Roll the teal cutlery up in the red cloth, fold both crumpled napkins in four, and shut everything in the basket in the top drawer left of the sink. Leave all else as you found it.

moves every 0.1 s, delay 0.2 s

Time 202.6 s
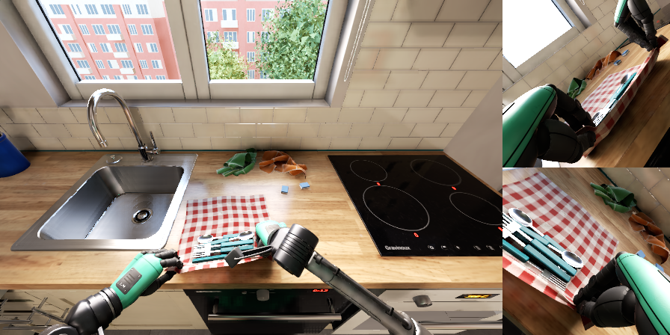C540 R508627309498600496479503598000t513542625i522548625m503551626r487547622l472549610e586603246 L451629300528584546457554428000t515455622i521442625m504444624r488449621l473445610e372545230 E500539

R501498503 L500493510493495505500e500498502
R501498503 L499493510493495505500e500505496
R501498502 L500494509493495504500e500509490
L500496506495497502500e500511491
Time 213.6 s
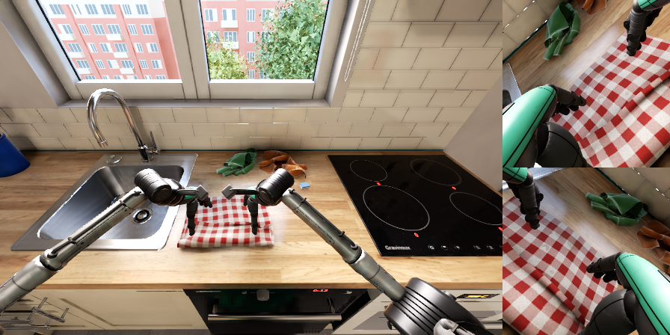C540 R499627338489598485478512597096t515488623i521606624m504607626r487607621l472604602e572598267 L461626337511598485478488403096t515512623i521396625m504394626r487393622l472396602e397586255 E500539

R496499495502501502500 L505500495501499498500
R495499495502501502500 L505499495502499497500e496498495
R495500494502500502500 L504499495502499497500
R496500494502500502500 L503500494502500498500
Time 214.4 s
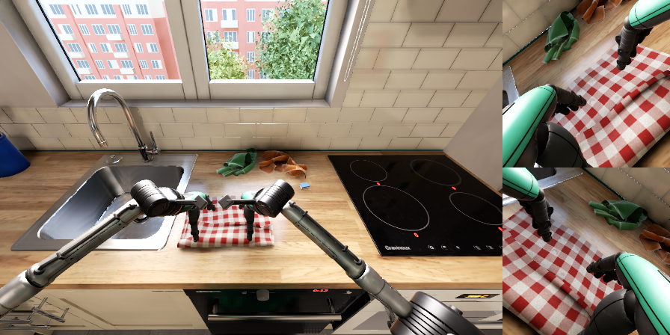C540 R496627333484598491478506597096t515488623i521606624m504607626r487607621l472604602e573601263 L464626333517598491480494402096t515512623i521396625m504394626r487393622l472396602e395586250 E500539

R500503494503500500500 L500503494503500500500
R500503495503500500500 L500502496503500500500
R500501497 L501502497
L500500499
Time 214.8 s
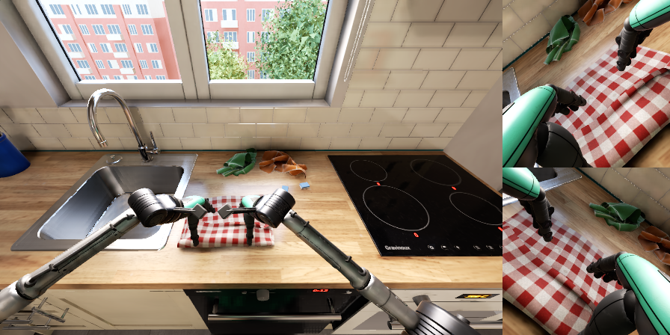C540 R496628331483598495478501598096t515488623i521606624m504607626r487607621l472604602e575602260 L464627331517598495480499402096t515512623i521396625m504394626r487393622l472396602e393586247 E500539

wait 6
L500500500
R500501500 L500501500
R500502500 L500502500
R500505500 L500505499
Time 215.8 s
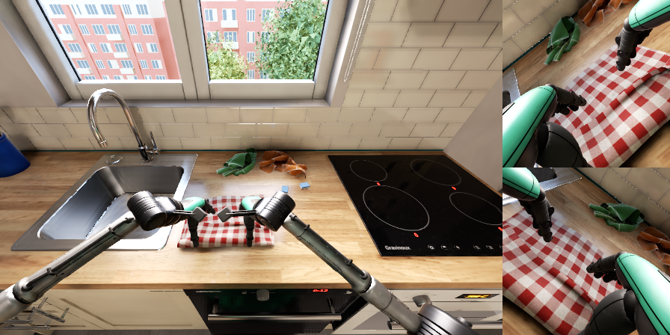C540 R496628331483599496479500598096t515488623i521606624m504607626r487607621l472604602e575602259 L464627331517598496480500402096t515512623i521396625m504394626r487393622l472396602e393586246 E500539

R500507500 L500508499
R500510499 L500510499
R500512499 L500511500501500500500
R500512500 L500512500
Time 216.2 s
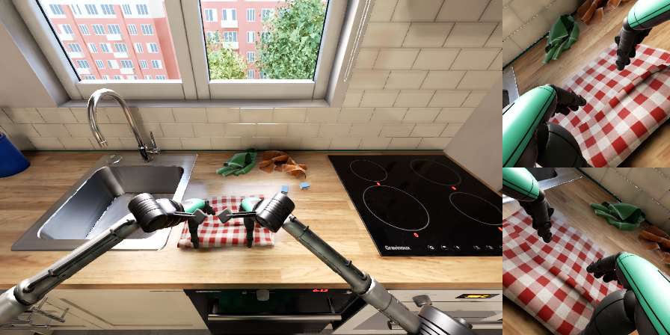C540 R496630331483599496479500598096t515488623i521606624m504607626r487607621l472604602e575602258 L464629330517598496480499402096t515512623i521396625m504394626r487393622l472396602e393586245 E500539

R500511500 L500512500
R500508500 L500509499
R500506500 L500506499
L500503500
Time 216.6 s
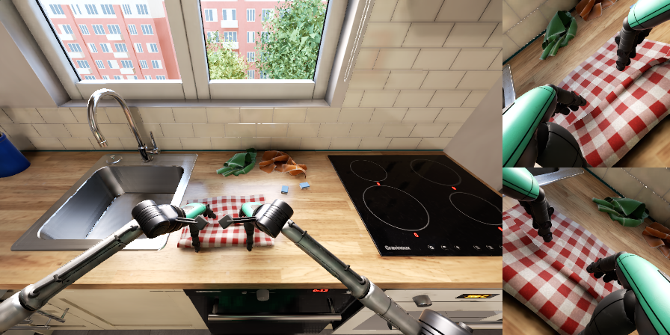C540 R496635331484599496479500598096t515488623i521606624m504607626r487607621l472604602e575603257 L464634330517598497480500402096t515512623i521396625m504394626r487393622l472396602e394588244 E500539

R500501500
R500500500
hold
hold
hold
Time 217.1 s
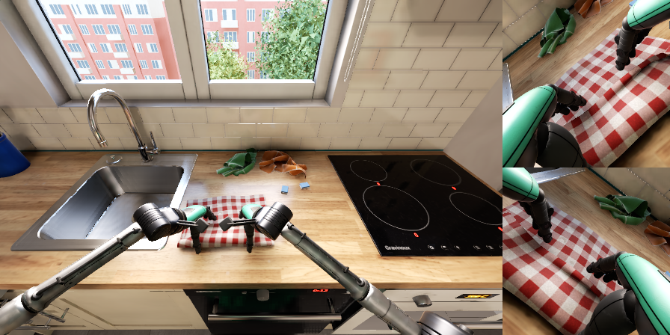C540 R496637331483599496479500598096t515488623i521606624m504607626r487607621l472604602e575603256 L464636330517598497480500402096t515512623i521396625m504394626r487393622l472396602e394588244 E500539

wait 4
R500500500 L500500500
R500501500 L500501500
R500502500501500501500 L500502500500499500500
R500503500 L500503500
R501503500 L500503500
R501504500 L500503500
R501504500 L500504500
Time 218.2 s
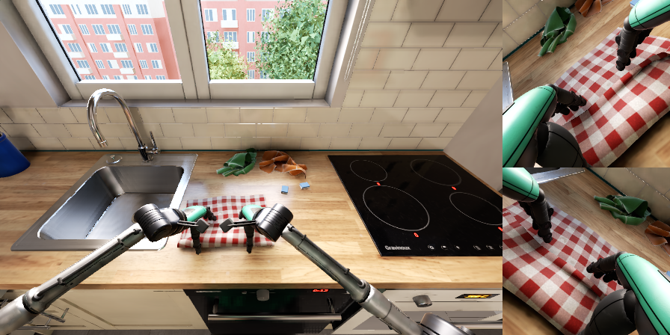C540 R495638331483598497479499598096t515488623i521606624m504607626r487607621l472604602e575603255 L464636330517598497481500402096t515512623i521396625m504394626r487393622l472396602e394588243 E500539

R500504500 L501504500
R500503500 L501503500
R500503500 L500503500
R500500500 L500500500
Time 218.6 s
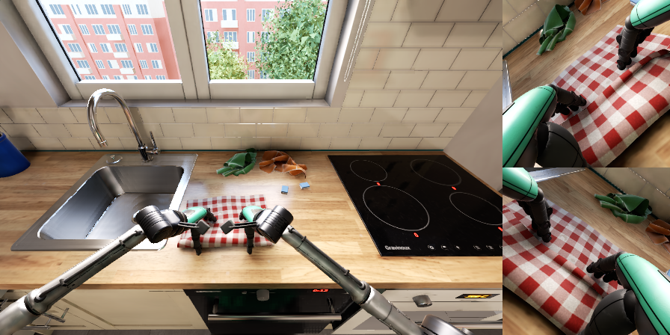C540 R496639331483598497479499598096t515488623i521606624m504607626r487607621l472604602e576603255 L464638330517598497481500402096t515512623i521396625m504394626r487393622l472396602e395589243 E500539

R500499500
hold
hold
hold
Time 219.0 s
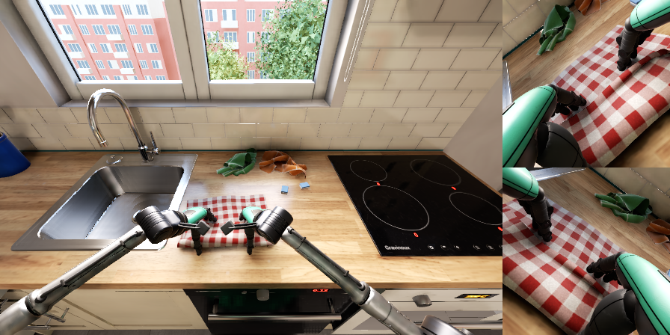C540 R496640331483598497479499598096t515488623i521606624m504607626r487607621l472604602e575603255 L464638331517599497481501402096t515512623i521396625m504394625r487393622l472396602e395589243 E500539

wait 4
Lm500499499
hold
hold
hold
Lm500501500
hold
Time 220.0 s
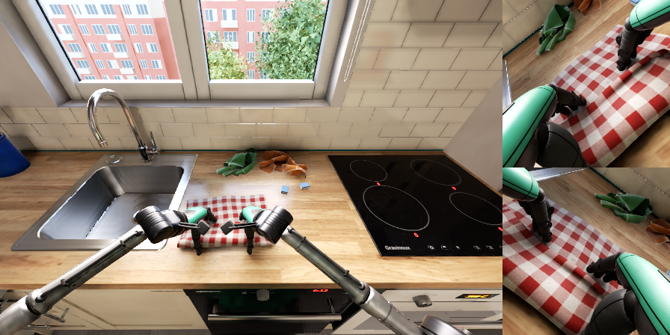C540 R496640331483598497479499598096t515488623i521606624m504607626r487607621l472604602e575603255 L464638331517598497481500402096t515512623i521396625m504393625r487393622l472396602e395589243 E500539

hold
hold
hold
hold
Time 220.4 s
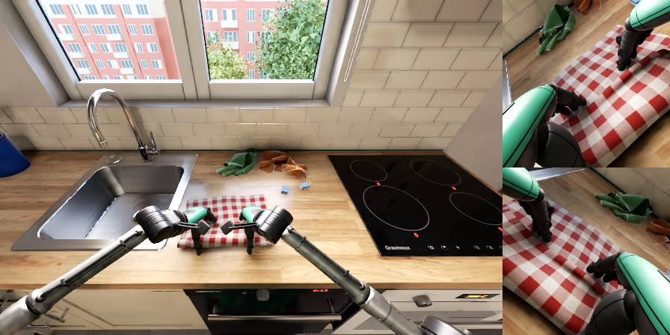C540 R496640331483598497479499598096t515488623i521606624m504607626r487607621l472604602e575603255 L464638331517598497481500402096t515512623i521396625m504394625r487393622l472396602e395589243 E500539

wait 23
Rt500503501m500499500r500499500 Lt500498501i500501500m500502501
Rt500509501i500495501m500495499r500494500l500497502 L500499499t500490502i500505501m500507501r500505500l500503502
Rm500495500 Li500504500
Ri500495501m500495500r500494500l500497502 Lt500493500m500505500r500505500
Rt500505500i500495500m500494500r500494500l500496502 L500500500t500497500m500505500r500505500l500503502
Rt500506500i500495500r500494500 Lt500497500i500496498r500505500l500504502
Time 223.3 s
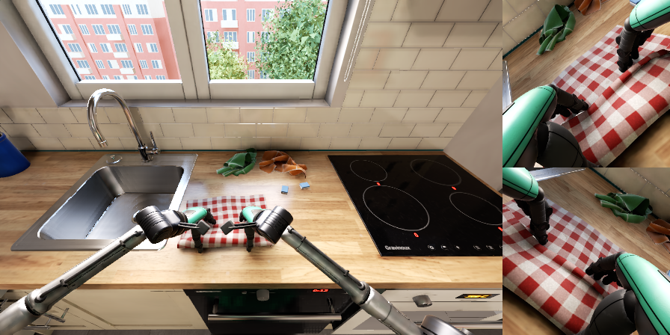C540 R496640331483598497479499598089t515497624i521601625m504602625r487601621l472602604e575603255 L464638330517598497481500402086t515503625i521404627m504400626r487398622l472398604e395589243 E500539

Rt500506500i500496500m500495500r500494500l500497501 Lt500495500i500494498m500505500r500505500
Rt500506500i500496500m500495500r500494500 Li500492498m500505500r500505500
Rt500506500i500496500m500495500r500494500 L500501500t500496500i500492498m500505500r500505500l500502501
Rt500506500i500496500m500495500r500494500l500496502 Lt500496500m500505500r500505500
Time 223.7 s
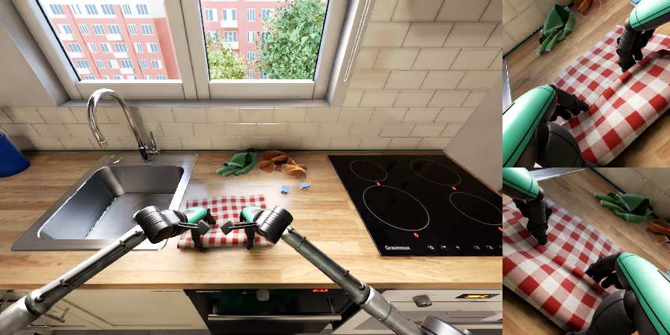C540 R496640331483598497479499598077t515503624i521595626m504596625r487594621l472597606e575603255 L464638330517598497481500402079t515498625i521404627m504405625r487404622l472402606e395589243 E500539

Rt500505500i500496500m500495500r500494500l501491504 Lt500496500m500505500r500505500
Rt500505500i500496500m500495500r500494500l501486503 Lt500496500m500505500r500505500l501503501
Rt500504500i500496500m500495500r500495500l501491502 Lt500496500m500505500r500505500
Rt500504500i500496500m500495500r500495500l500496500 Lt500496500m500505500r500505500
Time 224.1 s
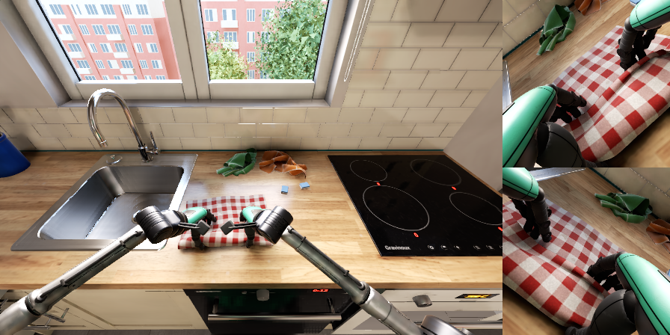C540 R496640331483598497479499598065t515509624i521589626m504589625r487586621l472591609e575603255 L464638331517598497481501402076t515494624i521397625m504409625r488410622l472404606e395589243 E500539

Rt500504500i500496500m500495500r500495500l500497500 Lt500496500m500501500r500505500l500504502
Ri500501500m500495500r500495500 L500500499r500505500l500510502
Rt500504500m500495500r500499500l500497500 Lr500501500
Rt500505500m500501500r500501500l500497500 Li500502500m500502500r500492500l500496499
